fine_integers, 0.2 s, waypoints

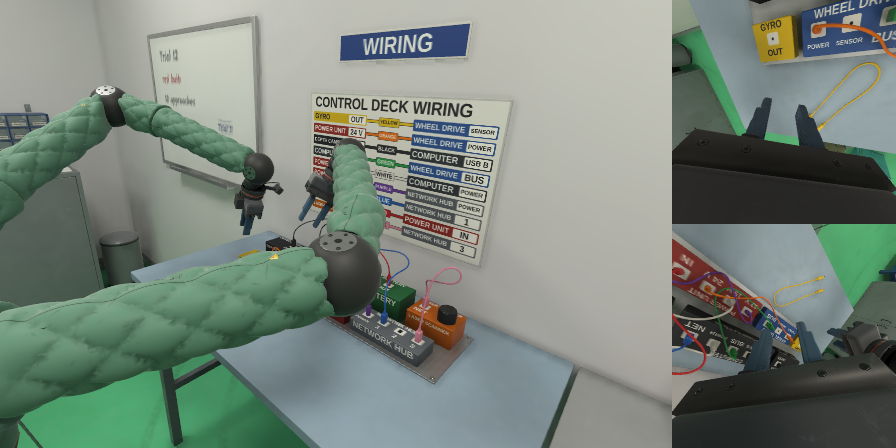R 830 1 256, -40 28 -87, -79 38 48, 35. L 732 207 190, -7 36 -93, -23 -91 -34, 35. Base. Camera 298 -764 587, 60 73 -34, 78 -62 4
83041,80,25626,14991,-24334,-6838,3488,73234,20686,18962,-27612,3087,1535,3485,0,0,0

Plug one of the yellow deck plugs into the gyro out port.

77453,-2967,23317,10282,-24173,-5203,3488,67935,20016,16687,-26904,4758,6804,3485,0,-9,-10
